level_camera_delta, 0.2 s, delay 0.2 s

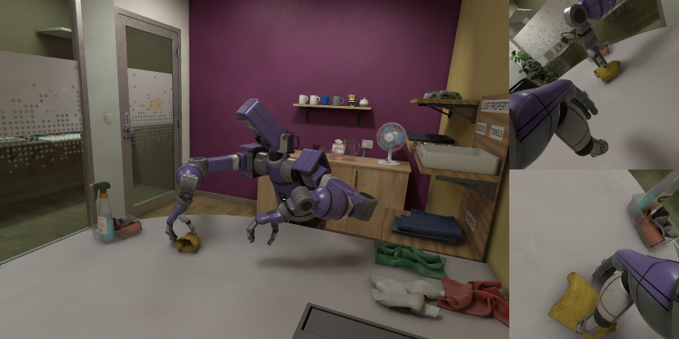R -269 562 1173, 40 92 -2, -92 40 5, 76, tips 15 1 125, 21 92 126, 4 92 126, -13 93 122. L 46 503 1044, -17 98 3, 97 18 -15, 47, tips 15 -16 125, 21 -78 126, 4 -78 126, -12 -79 121. Base. Camera 617, 1 22 97, 100 -4 0

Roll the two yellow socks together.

R501501501500500503505t500498500i500502500m500502500r500502500 L500500500500500500499t500500500i500501500m500500500r500500500
